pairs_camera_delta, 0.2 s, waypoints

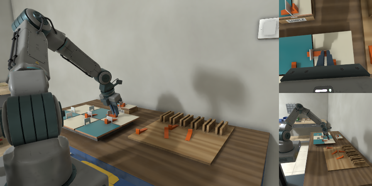R -129 106 1026, 22 83 51, 80 14 -58, 7. Base. Camera 1202, -2 -98 -21

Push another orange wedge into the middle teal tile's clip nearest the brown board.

position x=-9 y=+5 z=+9 rotation rx=-0.2 ry=+0.0 rz=-0.1 grip=-7 | base forward=+0 left=+0 turn_left=+0.0
